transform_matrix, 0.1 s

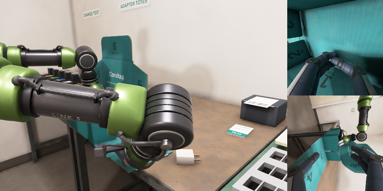R 340 -237 86, 30 94 -16, 5 15 99, 79, tips 0 -49 145, 12 48 146, -12 47 146. L 480 -12 18, 6 -51 -86, 23 84 -49, 0, tips 0 -2 139, 12 -3 145, -12 0 144. Base. Camera 49 -602 299, 71 66 -26, 67 -74 -3
right matrix: -0.952 0.048 0.304 0.340 0.307 0.148 0.940 -0.237 0.000 0.988 -0.155 0.086; gripper: 0.079; thumb: 0.000 -0.049 0.145; index: 0.012 0.048 0.146; middle: -0.012 0.047 0.146
left matrix: -0.972 0.229 0.061 0.480 0.166 0.844 -0.510 -0.012 -0.168 -0.485 -0.858 0.018; gripper: 0.000; thumb: 0.000 -0.002 0.139; index: 0.012 -0.003 0.145; middle: -0.012 0.000 0.144
base: 0.000 0.000 0.000

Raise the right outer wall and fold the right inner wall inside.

right matrix: -0.932 0.051 0.359 0.306 0.363 0.134 0.922 -0.261 -0.001 0.990 -0.144 0.069; gripper: 0.080; thumb: 0.000 -0.048 0.145; middle: -0.012 0.048 0.146
left matrix: -0.971 0.229 0.064 0.480 0.167 0.848 -0.503 -0.010 -0.170 -0.478 -0.862 0.013; thumb: 0.000 -0.016 0.130; index: 0.012 0.018 0.134; middle: -0.012 0.017 0.134
